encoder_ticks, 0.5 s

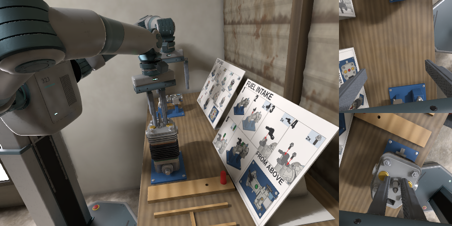R joints 113 27 -106 108 -72 79 138, 548 -84 195, 0 0 -100, -88 -48 0, 24. L joints 115 41 -104 112 -72 85 -8, 547 197 223, 0 -1 -100, -97 -25 0, 126. Torso joints 683. Base. Camera 730 -701 493, -21 89 -39, 98 18 -13
3337,2351,847,3281,1231,2950,3622,24,3361,2516,861,3321,1232,3019,1956,126,683,0,0,2048

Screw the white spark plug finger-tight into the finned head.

3274,2364,932,3283,1191,3016,2774,24,3361,2516,861,3321,1233,3019,1956,126,683,0,0,2048
